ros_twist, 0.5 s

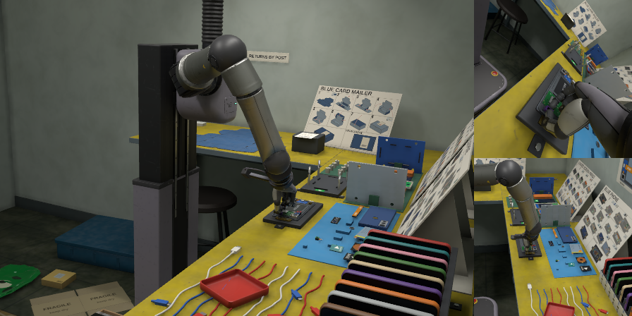R 364 -154 23, -6 0 -100, 6 100 0, 0, tips 14 29 90, 15 46 92, 5 37 57, -8 35 50. Base. Camera 831 -1435 515, -42 88 -24, 90 44 4

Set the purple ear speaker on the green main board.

twist: {linear: {x: 0.000, y: 0.000, z: -0.003}, angular: {x: 0.00, y: 0.00, z: 0.00}}
gripper: {position: 0.004}
thumb: {thumb_x: -0.001, thumb_y: -0.014, thumb_z: 0.004}
index: {index_x: -0.001, index_y: 0.014, index_z: 0.004}
middle: {middle_x: 0.000, middle_y: 0.000, middle_z: 0.000}
ring: {ring_x: 0.000, ring_y: 0.000, ring_z: 0.000}
cmd_vel: {linear: {x: 0.000, y: 0.000}, angular: {z: 0.000}}
